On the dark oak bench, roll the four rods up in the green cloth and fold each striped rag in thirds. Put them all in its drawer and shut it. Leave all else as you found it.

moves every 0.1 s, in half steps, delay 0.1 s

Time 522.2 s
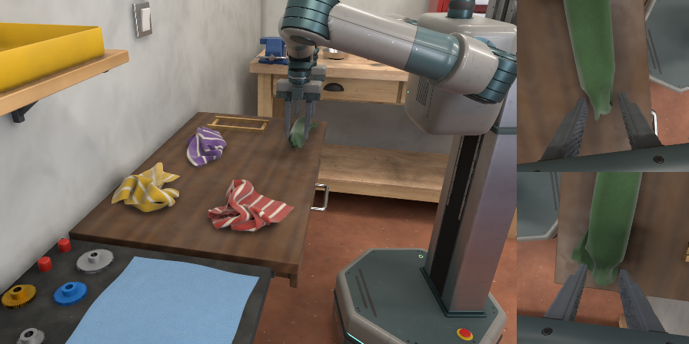C526 R541622611500600500402500521046e566546692 L530622556500600500598500479046e527525477

R501448497 L501448497
R501462497 L501462497
hold
hold
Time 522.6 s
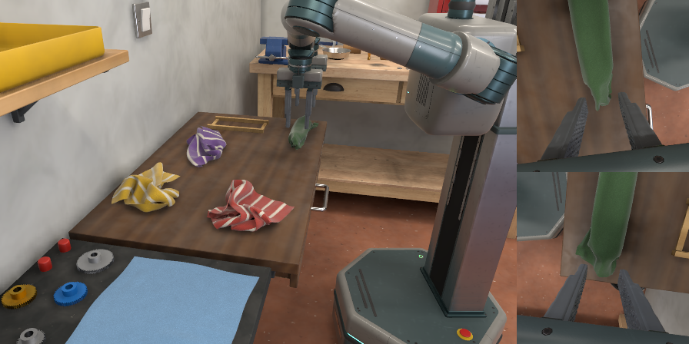C526 R541614611500600500402500521046e567541692 L530614556500600500598500479046e528520476

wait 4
R501498497 L503498497
hold
L502498495
R503498497
L501500497
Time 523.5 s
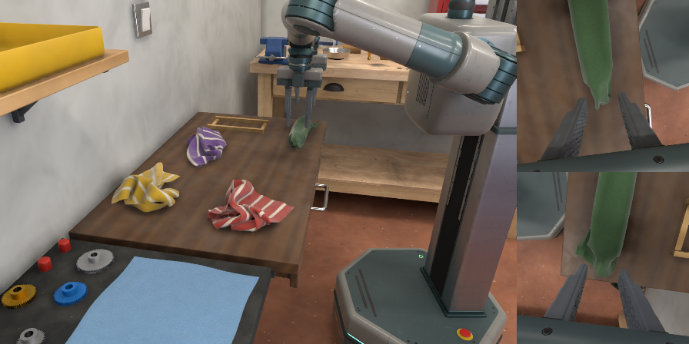C526 R541614611500600500402500521046e567541692 L530614556500600500598500479046e529519475

hold
R501498497
R500498496 L501498497
R503496486 L500496489e502494495
R503494475 L498494479500498500500
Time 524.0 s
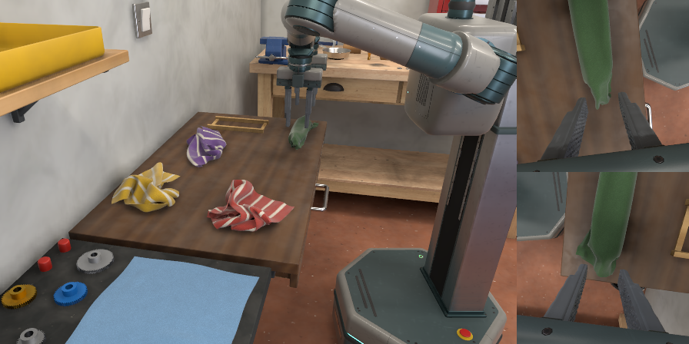C526 R541614611500600500402500521046e566541691 L530614556500600500598500479046e529519475

R503492462500502500500 L498494468
R504492453 L494492461500496500500
R505492444500504500500 L493492453500496500500
R506490437501504502496 L491490447500496500500
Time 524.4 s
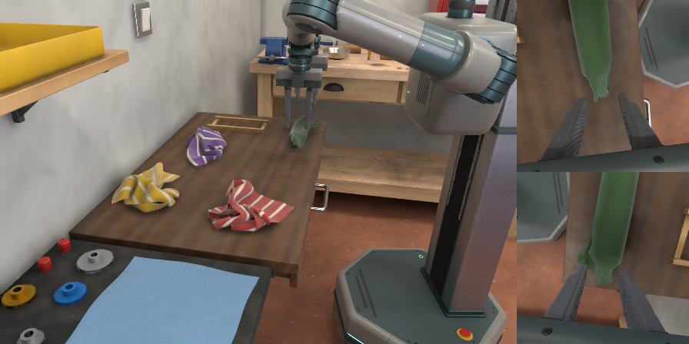C526 R541613605500600500402500521046e560539686 L529613551500600500598500481046e530518470

R507490428500504500500 L490490441500496500500
R506488422500504500500e437478433 L489488437500494500496
R506488415500504500500e436474425 L489488433500494500500
R507486413500506500500 L488488429500494500500
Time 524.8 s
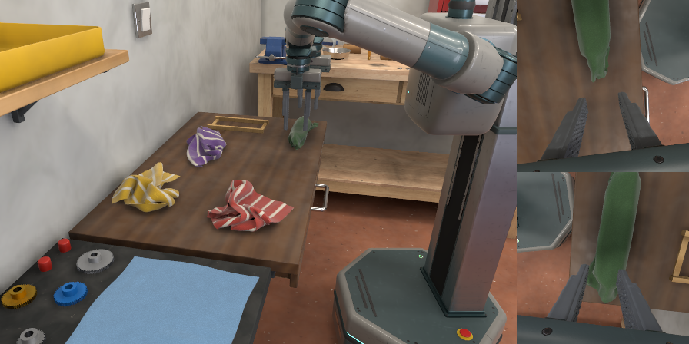C526 R542611593500600500403500524042e549535675 L527611542500600500599500483042e532518459

R509486407 L486486426500494500500e523496432
R507486404498506501500 L486486421500494500500
R508486401 L486486419500494500500
R508486399500506500496 L487486419500494500500
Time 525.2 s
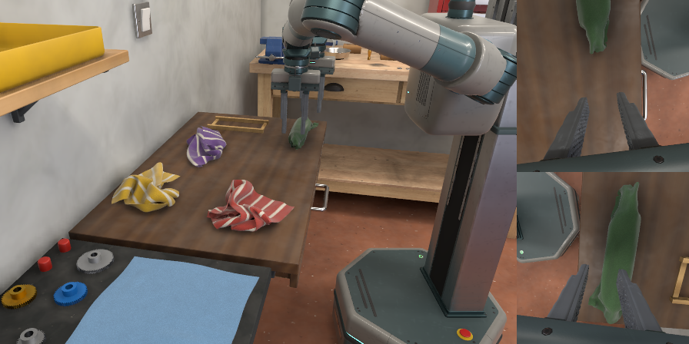C526 R543610580500600500404500527042e542532664 L524610531500600501599500486042e535517450

R509486398500506500500e450478397 L485486417498494501500
R509484397500506500500e456476390 L485484417498494501500
R507484397498506501500e463480396 L485484417498494501500
R508484399498506501500e467484397 L486484419500492500496
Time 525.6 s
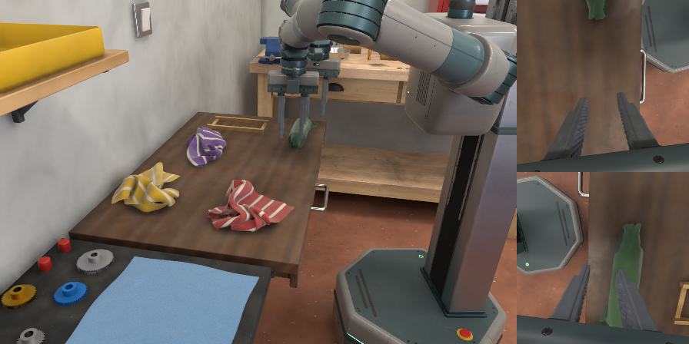C526 R544607563500600501405500530038e533528646 L522608518500600500599500490042e541518438

R508486401e473486399 L486486419500492500500
R507486404500504500500 L486486421
R506486406498506501500 L487486423498494501500
R507486408498506501492 L487486427498494501500e537506450
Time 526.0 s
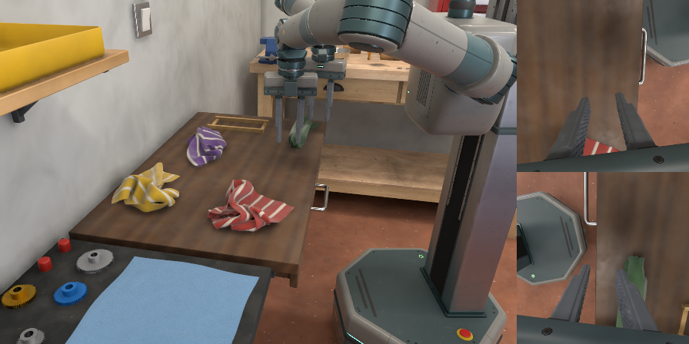C526 R545605545500600501406500533038e527524624 L519605502500600501600500494038e549519423

R507486414 L487488432498494501500e535504455
R507488419498504501500 L488488436500494500500e533506460
R506490426500504500500 L490488441
R506490432500504500500 L490488446500496500500
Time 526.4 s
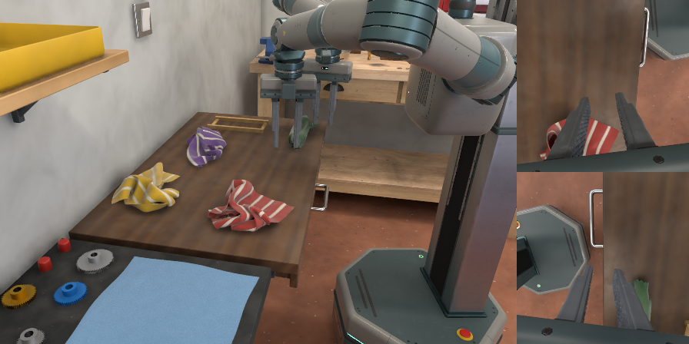C526 R545603532500600500406500535030e526523613 L517604492500600501600500497038e554520417

R505490439498504501500 L491490452498496501500
R506490448 L493490457498496501496
R506492456498502501500 L494492466498496501500
R505494465 L495492472
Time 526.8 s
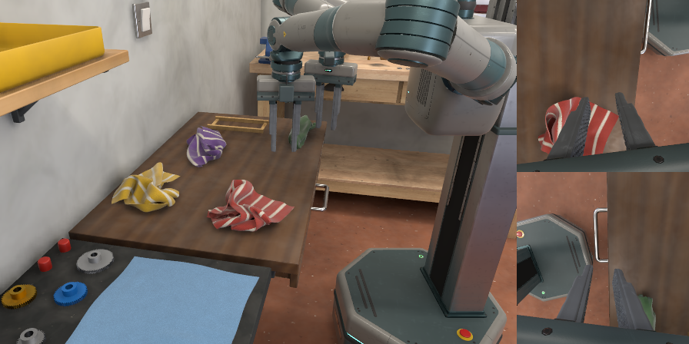C526 R546602521500600500407500537030e526522602 L515602483500600501600500499033e559521412

R502496480
L501496491
R501498497 L502498499
R503498501
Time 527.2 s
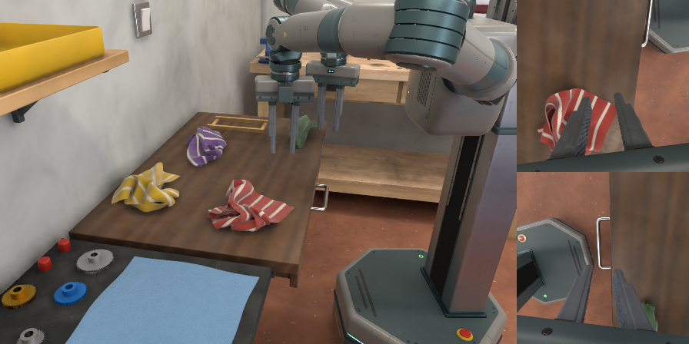C526 R546601516500600500407500538030e526522598 L514601479500600500600500500034e561522409

hold
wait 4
R502498504 L502496504
R500498506 L502496506
hold
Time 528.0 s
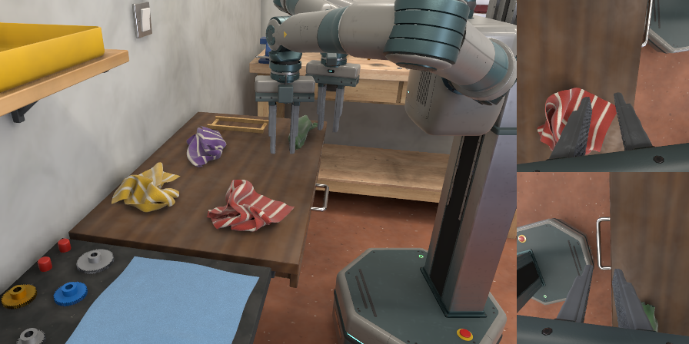C526 R546601516500600500407500538030e526522598 L514601479500600500600500500034e561522410

hold
L502498504
hold
hold
B501503499
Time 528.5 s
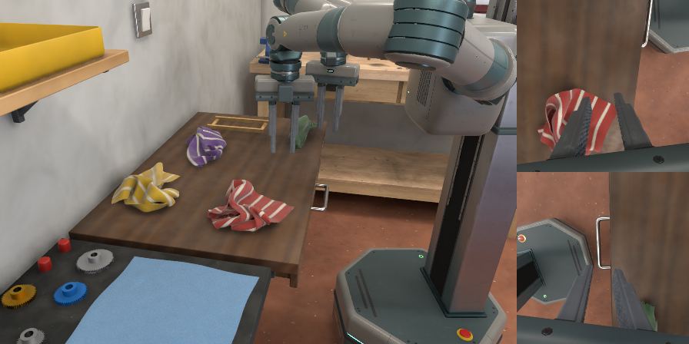C526 R546601517500600500407500538030e526522598 L514601480500600500600500500034e560522410

B503511495
B506523489
B509535483
B513546478
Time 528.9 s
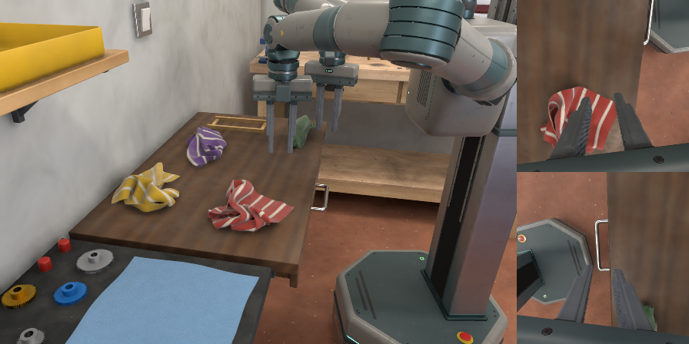C526 R544601513500600499408500540030e526522593 L511601477500600500600500498034e554522403

B515553475
B516558472
B517560471
B517559471
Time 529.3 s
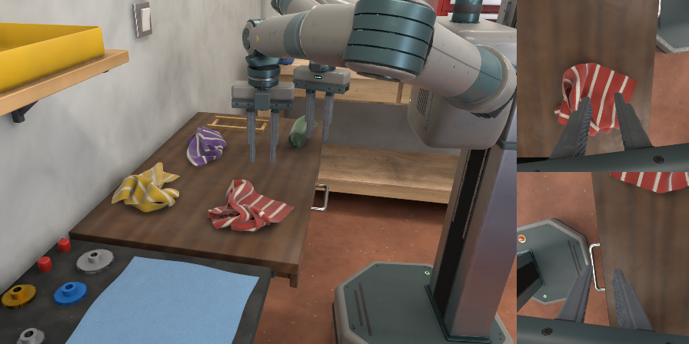C526 R534601496500600500412500547030e523522578 L499601463500600500600500490034e535522387

B516556473
B514552475
B512544479
B509534484
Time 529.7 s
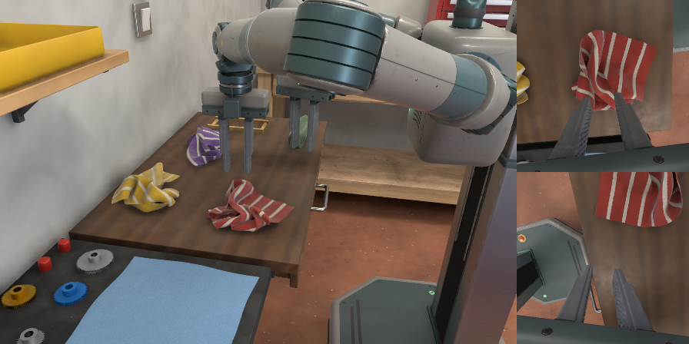C526 R525601483500600500415500553030e520522567 L487602452500600500599500483034e521522376

B506522489
B503510495
hold
hold
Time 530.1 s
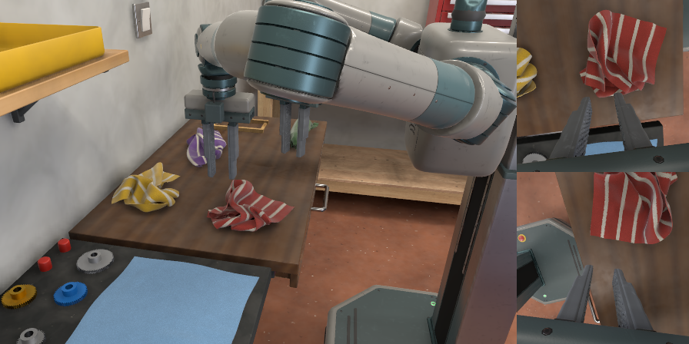C526 R520601477500600500417500556030e518522561 L481602447500600500598500479034e512522370

hold
hold
hold
hold
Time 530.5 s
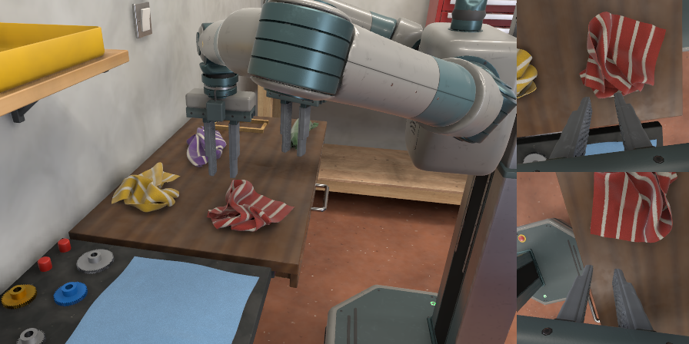C526 R520601477500600500417500556030e518522561 L481601448500600500598500480034e512522369

hold
R501508497 L503504501
R499518492 L503510501500500500496
R496532486 L502520499
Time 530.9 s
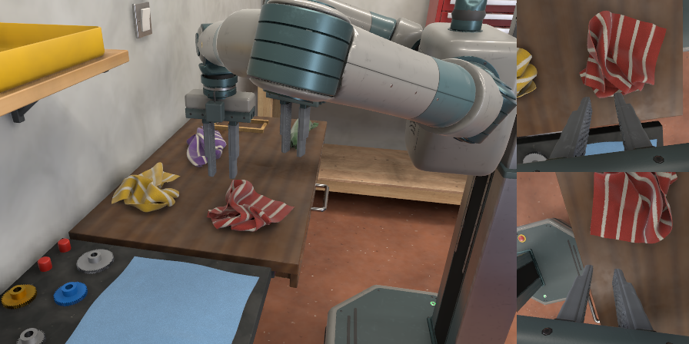C526 R520601477500600500417500556030e518522561 L481601448500600500598500480034e512522369

R495540483 L500526500
R495548478 L500532500
R494554474 L500536500500500500496
R493558473 L500540500
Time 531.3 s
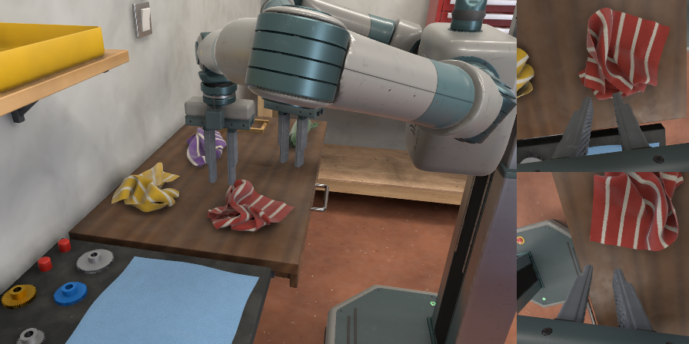C526 R519608474500600500417500556030e516526557 L481606447500600500598500480030e511524369

R492560475 L500540500
R493558477 L500542500
R494556481498502501500 L501540502498500501496e490516506
R497550484 L501538502e491516504
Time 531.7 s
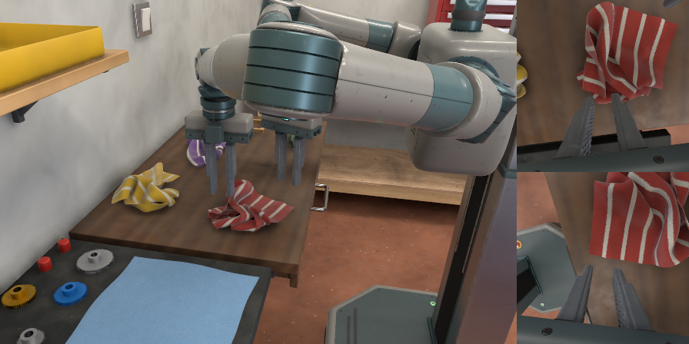C526 R517619469500600500417500556030e514535551 L480614447500600500598500480021e509529370

R500544489 L503536501e492514506
R500536494 L503534501
R501530497 L503532501
R502524499 L503532501
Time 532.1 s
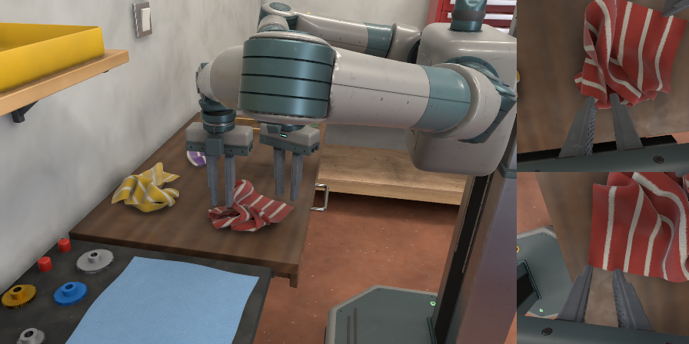C526 R517627467500600500418500557030e513539549 L480620447500600500598500480022e508531371

R501522502 L503530501
R503518501 L503524501
R503512501 L503518501
R503506501500500500497
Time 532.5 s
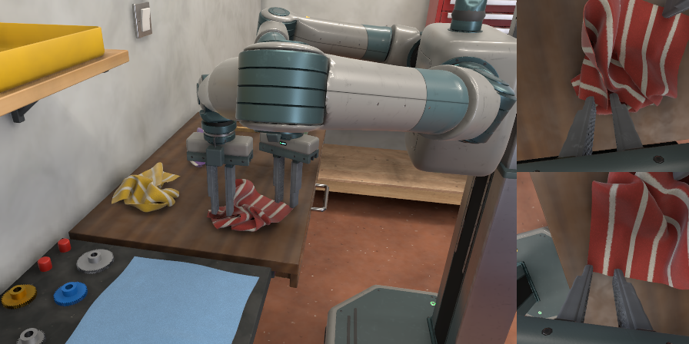C526 R517630467500600500418500557030e512542549 L480625447500600500598499480022e507533371

R503502501501500502508
hold
R503502501500500500497
hold
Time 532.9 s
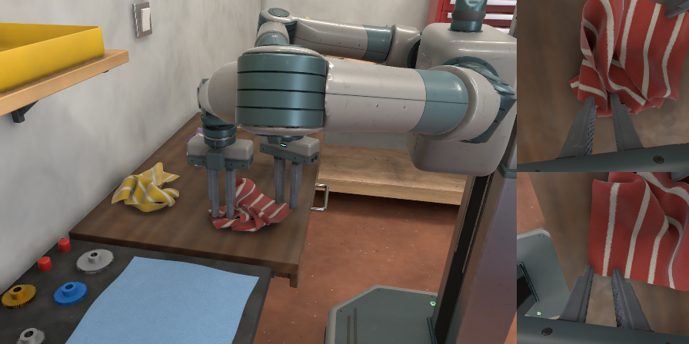C526 R517631467499600500418500557027e512541549 L480626447500600500598500480022e507534371

hold
hold
R502502504500500500495 L501498502501500502496
hold
